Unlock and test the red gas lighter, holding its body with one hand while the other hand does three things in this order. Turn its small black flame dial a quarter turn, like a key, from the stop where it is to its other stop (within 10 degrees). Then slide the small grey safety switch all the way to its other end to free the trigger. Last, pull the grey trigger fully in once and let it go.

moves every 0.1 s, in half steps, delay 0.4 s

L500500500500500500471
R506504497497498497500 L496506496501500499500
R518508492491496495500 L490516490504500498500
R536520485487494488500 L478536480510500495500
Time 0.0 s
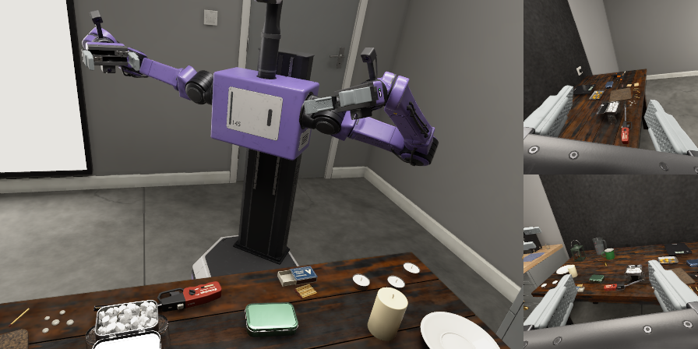C526 R418548473551507414414499449094e386569600 L539548428419507442449541576094e634594505

R554530474486492476500 L465558467517500494500
R560538468493494466500 L453578456521500492500
R558540467504496460500 L444590448525500491500
R550538470513502460500 L440598444527500489500
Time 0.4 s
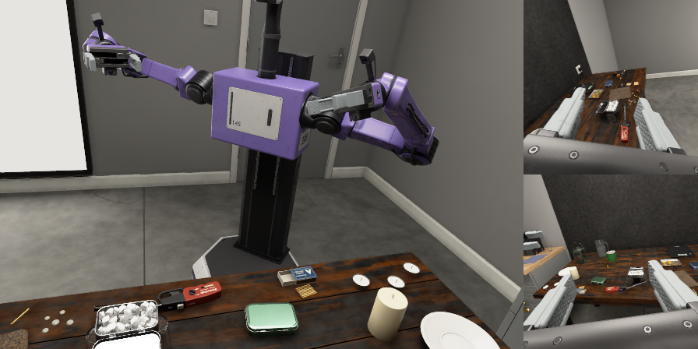C526 R420549472552503415415499448094e385569600 L538550427419508442450541576065e634593505

R544534476518504460500 L440600444529498489500
R536530479523506461500 L440600444529498489500
R532526481526508464500 L440600444528498488500
R529524483527510465500 L439600446528500488500
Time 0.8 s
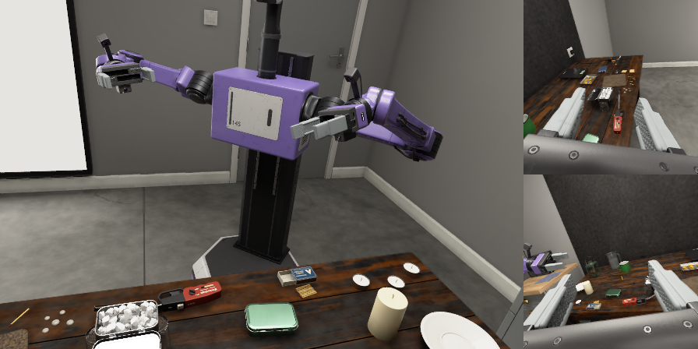C526 R431556466555490417418516445094e384570595 L529564419419521444452532582065e633587500

R526524484529510466500 L439600446528500488500
R522524485529512466500 L440600447527500489500
R522520485529512466500 L442602448525498491500
R521520487529514466500 L445604451524498492500
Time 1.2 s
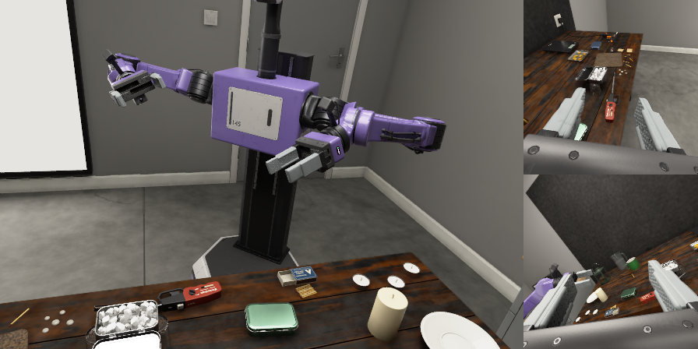C526 R437561463549490414422540451094e383572590 L519580410421534448453522586065e627577489

R521518487527514468500 L448606457520498494500
R519518488527514468500 L453604462515500495500
R517518488527514468500 L458600469513500495500
R514516491526514472500 L467580474508500497500
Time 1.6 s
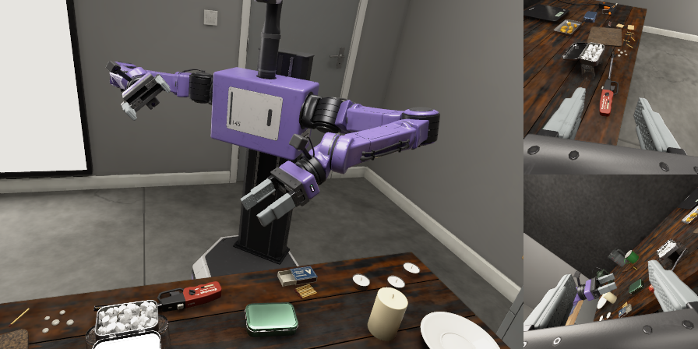C526 R442566459540497408432566468094e382579584 L507601399425549456454508589065e615568477

R512514492520512478500 L477558484
R508508497512508487500 L487530491501500499500
hold
R501500501501500499500 L499502499
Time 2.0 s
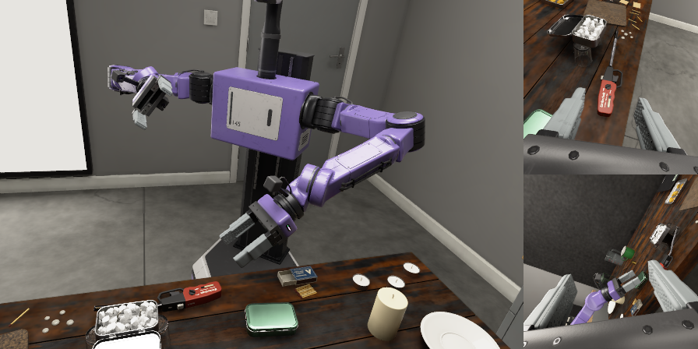C526 R445569457532507406445583487094e382581578 L498620392427556462454501589065e602570467

hold
hold
L500500500500498500491
L494508497
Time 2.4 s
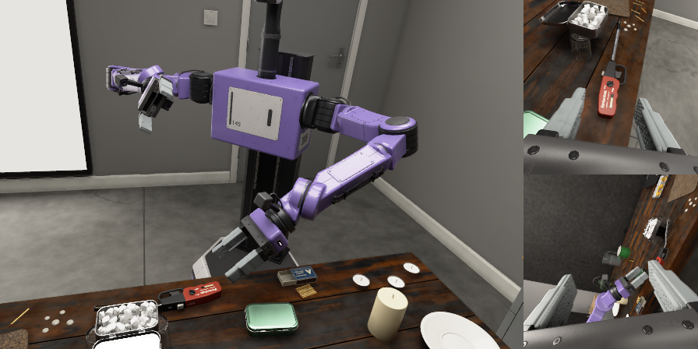C526 R446571456528511405452588496094e382580575 L496626390427557463455500589065e597573464

L487516493
L477532489
L470542485
L471542484
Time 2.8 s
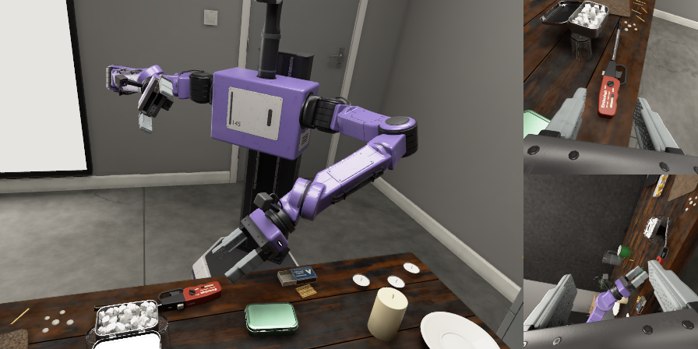C526 R447571456529511405452588496094e382580575 L496626390427557462454500589056e597573464

L477534487
L483528492
L486528492
L487526493
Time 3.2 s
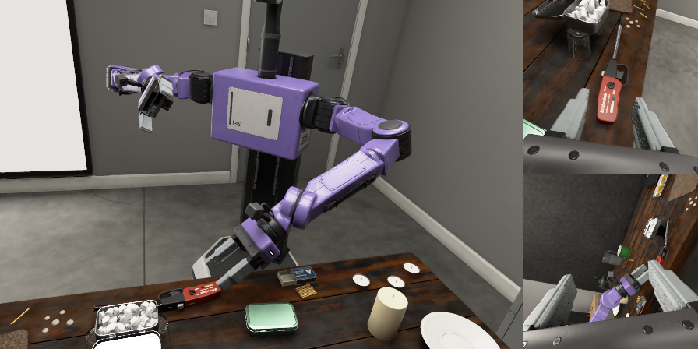C526 R447571456529511405452588496094e382580575 L491632388427558462454500589056e593575462

L490522493
L493512496
L499506499
hold
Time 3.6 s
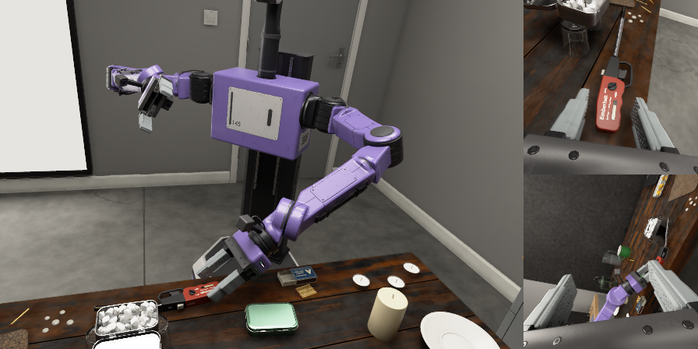C526 R447571456529511405452588496094e382580575 L488637386427558462454500589056e588579460

hold
L500500500500498500460
L500500500500498500460
L499500501500500500460
hold
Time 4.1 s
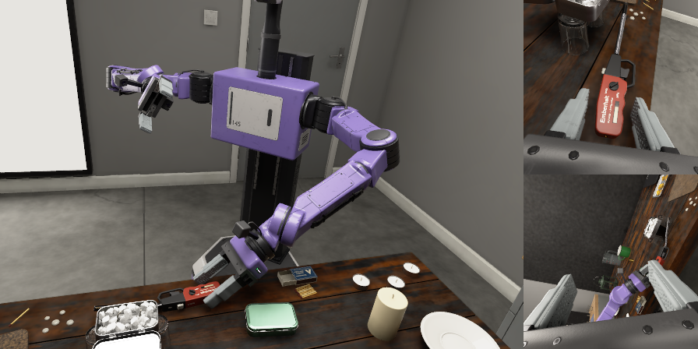C526 R447571456529511405452588496094e382580575 L487640385427557462454500589056e586581459

hold
hold
R503502497505502494460 L503488500
R506506497511506488460 L504474501
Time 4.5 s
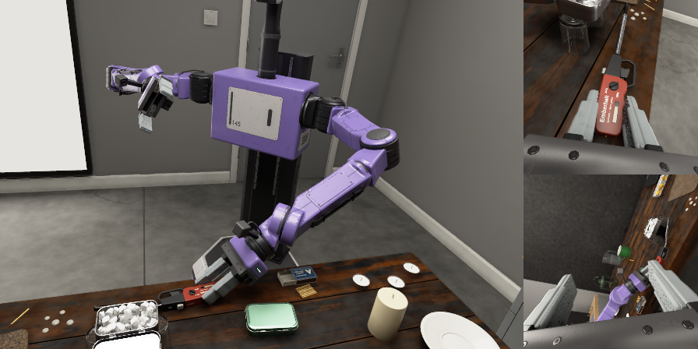C526 R447571456529511405452588496094e382580575 L487640385428557461453500588033e586581459

R511510494521510481460 L506444503497500500500
R514514494526514475460 L507420507
R515516492527516471461 L502400521491502497500
R514518494527518471500 L496398537484504493500
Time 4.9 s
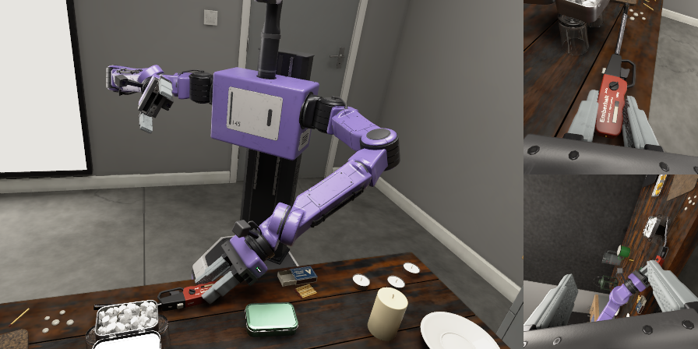C526 R447571456528513405454589498076e382580575 L487639386428558462453500589033e586581459

R511516494525518474500 L486420550477506492500
R511512494523516475500 L478444559473506491500
R510512495520514478500 L475466562474508490500
R510510495519512480500 L477476560476508491500
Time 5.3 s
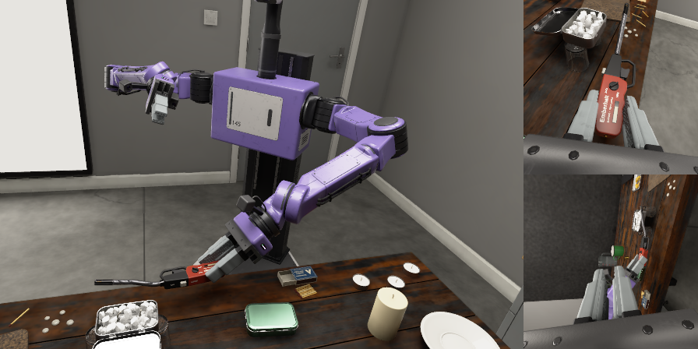C526 R449574455523523406469594516013e383579569 L488625388428557460454504589033e589573461

R507510498516512482500 L478484559478506491500
R508508497516512482500 L478486556479506494500
R510510495521514481500 L474482563474506492500
R511512494525516477500 L467474576466508490500
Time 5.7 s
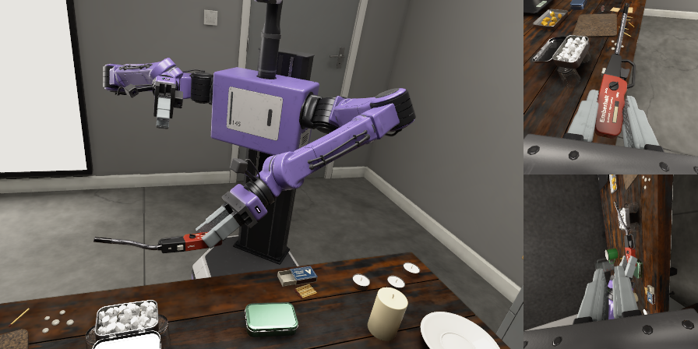C526 R451576454518534408486594532013e384578563 L484615398430554454458521588033e589556465

R511514497526520472500 L462470588461508489500
R513514498527520471500 L459470591460510487500
R514516497527520471500 L461472589461510489500
R515516495529520469500 L462474585463510487500
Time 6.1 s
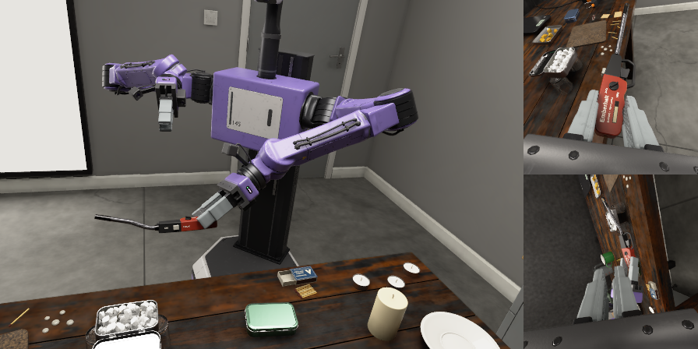C526 R453578453515543411500590543013e385576559 L480612409431551449464536586033e592556466

R515520492529522469500 L468480569471508490500
R515520490527522471500 L478486550480506492500
R518528484527520471500 L488492527487502496500
R520536478527520471500
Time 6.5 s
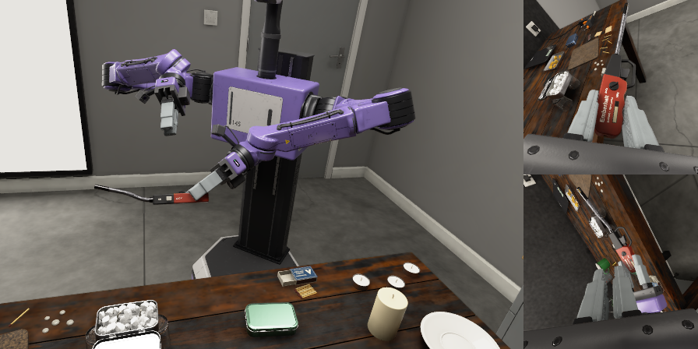C526 R455581452514555418522579557013e388574553 L473607426431543441472559576033e590556465

R520546467523518475500
R520552458518514481500
R517548458511508488500
R512538467
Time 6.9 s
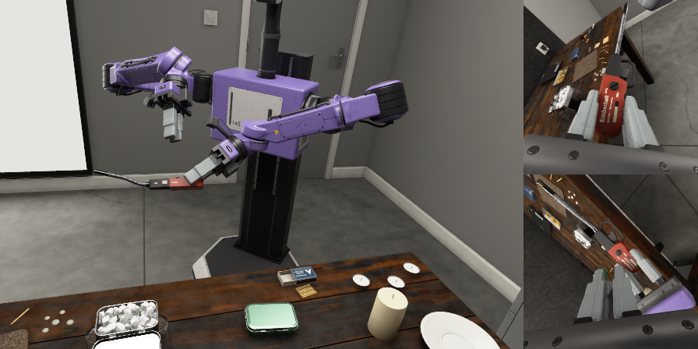C526 R458585450515566427544562565013e391573546 L469604434432538438477570568033e585552465

R506522479
R503510491
hold
hold
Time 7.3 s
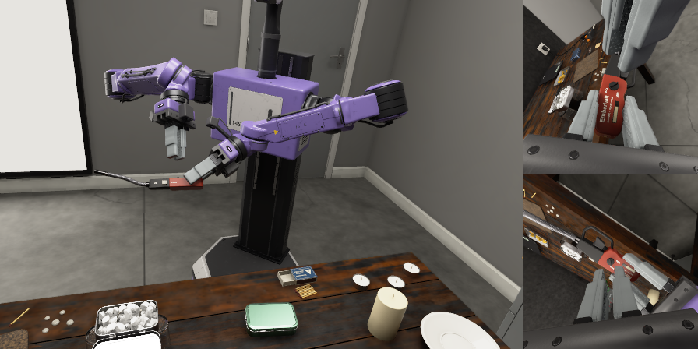C526 R462594443517572433556549567013e396576538 L469604434432538438477570568033e584552465

hold
R501508490
R504518481499498501500
R505526474
R506526473
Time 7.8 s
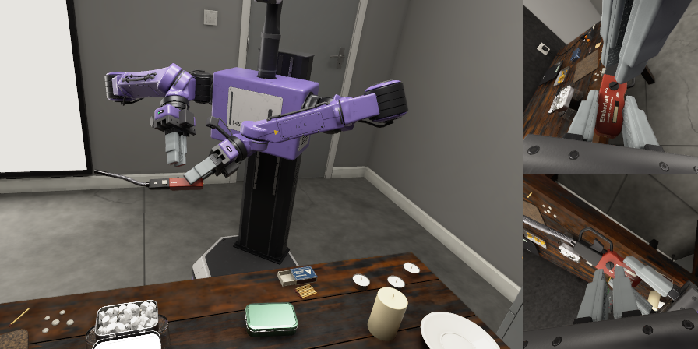C526 R462596441517572433556549567013e397578537 L469604434432538438477570568033e584552465

R506522479
R504516484
R503508491
hold
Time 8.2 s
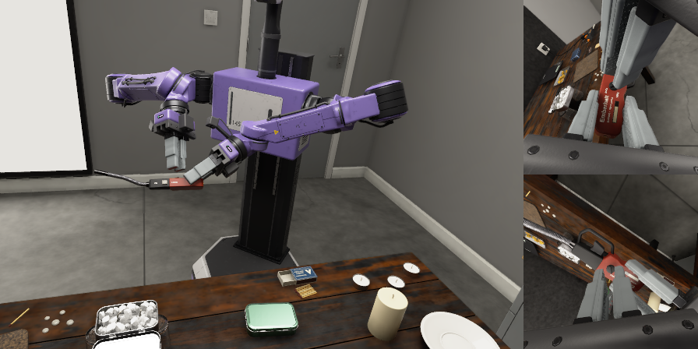C526 R463599438517572433555549567013e398579535 L469604434432538438477570568033e584552465

R500500500
hold
R500500500499500499487
hold
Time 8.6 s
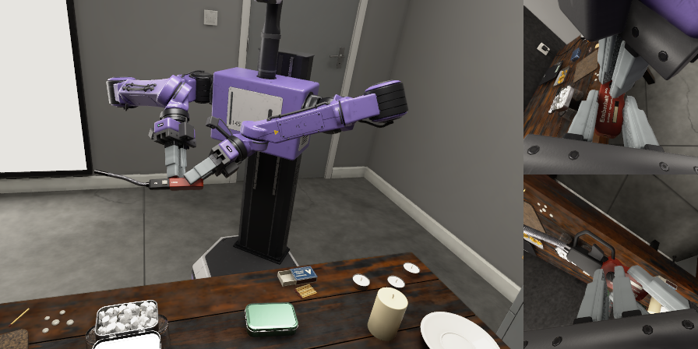C526 R463602435517572433555549567013e399581533 L469604434432538438477570568033e584552465

hold
hold
R500498500496484516500
R500498500490456540500 L501498501501502501500
R500500500484432564500
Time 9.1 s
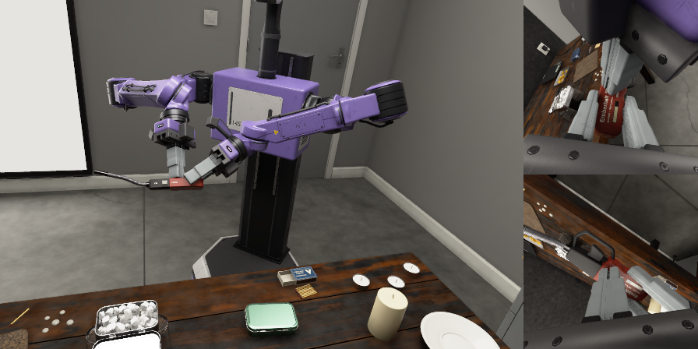C526 R463602435518572432555550567001e399581533 L469604434432538438477570568033e584552465

R500500500479416579500
R499500501477410583500
R499500501477408586500
R499500501477410586500
